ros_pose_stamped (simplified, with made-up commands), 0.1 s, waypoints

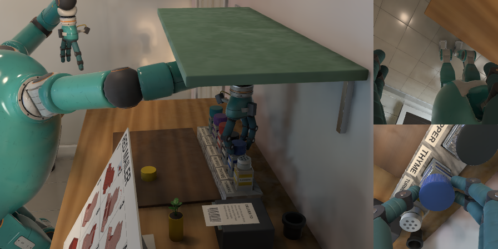R 425 -627 123, 0 1 -100, 99 15 0, 39, tips 0 -28 145, 12 27 147, -12 28 147. L 321 197 195, 0 1 -100, 0 -100 -1, 126, tips 0 75 145, 12 -74 147, -12 -74 147. Base. Camera -289 -1340 617, 56 73 -40, 80 -61 0
right_pose: {position: {x: 0.4253, y: -0.6269, z: 0.1229}, orientation: {x: -0.653, y: -0.757, z: -0.003, w: 0.006}}
right_gripper: {position: 0.0388}
right_thumb: {thumb_x: 0.0000, thumb_y: -0.0282, thumb_z: 0.1451}
right_index: {index_x: 0.0115, index_y: 0.0273, index_z: 0.1468}
right_middle: {middle_x: -0.0115, middle_y: 0.0282, middle_z: 0.1469}
left_pose: {position: {x: 0.3213, y: 0.1966, z: 0.1951}, orientation: {x: -1.000, y: 0.000, z: -0.001, w: 0.003}}
left_gripper: {position: 0.1261}
left_thumb: {thumb_x: 0.0000, thumb_y: 0.0751, thumb_z: 0.1454}
left_index: {index_x: 0.0115, index_y: -0.0741, index_z: 0.1465}
left_middle: {middle_x: -0.0115, middle_y: -0.0741, middle_z: 0.1465}
base: {forward: 0.0000, left: 0.0000, turn_left: 0.000}

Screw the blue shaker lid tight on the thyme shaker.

right_pose: {position: {x: 0.4254, y: -0.6269, z: 0.1243}, orientation: {x: -0.330, y: -0.944, z: -0.005, w: 0.003}}
right_gripper: {position: 0.0481}
right_thumb: {thumb_x: 0.0000, thumb_y: -0.0334, thumb_z: 0.1450}
right_index: {index_x: 0.0115, index_y: 0.0314, index_z: 0.1468}
right_middle: {middle_x: -0.0115, middle_y: 0.0322, middle_z: 0.1470}
left_pose: {position: {x: 0.3213, y: 0.1970, z: 0.1945}, orientation: {x: -1.000, y: 0.000, z: 0.000, w: 0.000}}
base: {forward: 0.0003, left: 0.0002, turn_left: 0.000}
